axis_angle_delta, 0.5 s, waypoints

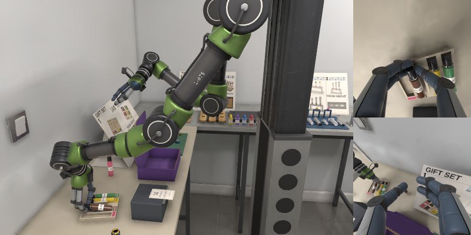R 521 -222 1178, 72 26 -64, 34 -94 0, 18, tips 0 -18 146, 12 17 147, -12 17 147. L 586 106 883, -1 5 -100, -31 -95 -5, 7, tips 0 13 145, 12 -9 145, -12 -15 147. Base. Camera 216 977 1531, 4 -94 -34, -100 -3 -2

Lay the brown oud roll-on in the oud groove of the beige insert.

right position: 0.1 0.0 0.0; gripper: 1.8; thumb: 0.0 0.1 0.0; index: 0.0 0.0 0.0; middle: 0.0 0.0 0.0
left position: -0.1 0.0 0.0; gripper: 0.6; thumb: 0.0 -0.2 0.0; index: 0.0 -0.1 0.1; middle: 0.0 0.0 0.0
base: 0.0 0.0 0.0
